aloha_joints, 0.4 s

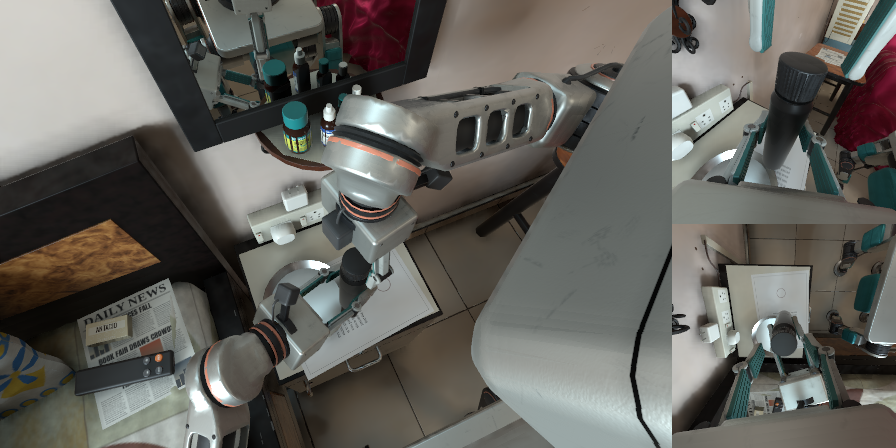R joints 112 -3 -72 100 -157 141 121, 509 83 284, 1 1 -100, -97 -23 -1, 70. L joints 25 28 -14 131 -131 70 -64, 510 83 169, 31 -85 -43, -94 -34 0, 49. Torso joints 71. Camera 334 189 816, 40 -16 -90, -38 -92 0
[0.444, 0.497, -0.237, 2.279, -2.282, 1.217, -1.124, 0.34, 1.957, -0.052, -1.261, 1.746, -2.745, 2.462, 2.104, 0.49, 0.071]

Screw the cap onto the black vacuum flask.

[0.454, 0.536, -0.181, 2.233, -2.185, 1.226, -1.184, 0.28, 1.903, 0.201, -1.101, 2.095, -2.605, 2.187, 2.315, 0.49, 0.071]
